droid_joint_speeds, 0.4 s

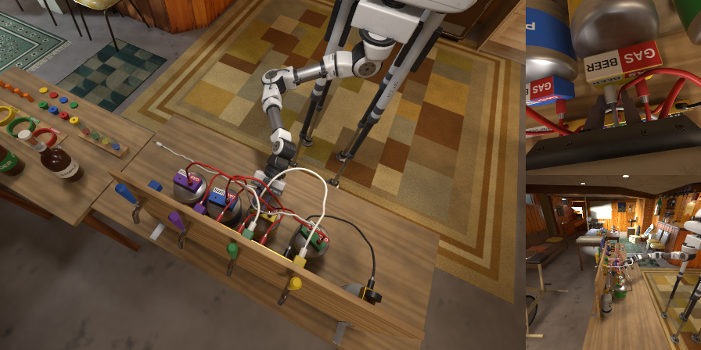R joints 70 67 -87 108 -146 55 -136, 880 -120 223, 82 0 -58, 0 100 0, 28. Torso joints 664. Base. Camera 1187 5 1085, -44 -17 -88, -45 89 5

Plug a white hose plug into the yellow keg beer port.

[0.29, -0.07, -0.01, 0.43, -0.24, 0.01, 0.12, 0.74, 0.000, 0.000, 0.000, 0.000]
